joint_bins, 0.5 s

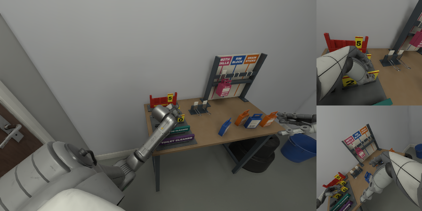R joints 34 37 -1 98 -110 69 -127, 662 -151 306, 3 86 -50, 99 -9 -10, 104, tips 9 -10 133, 25 112 135, 7 113 135, -11 113 131. L joints 14 12 -4 108 0 -66 75, 694 285 91, 52 -48 -71, -69 -73 0, 20, tips 16 -32 134, 25 -69 135, 6 -69 135, -11 -69 131. Torso joints 725. Base. Head 36 39. Camera 125 50 649, 63 46 -63, 59 -81 0

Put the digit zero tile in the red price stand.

128 128 128 128 128 128 128 255 128 128 128 128 128 128 128 128 128 128 128 128 129 130 121 118 124 138 137 11 129 123 128 128 134 128 128 134 128 128 135 128 128 128 128 128 128 128
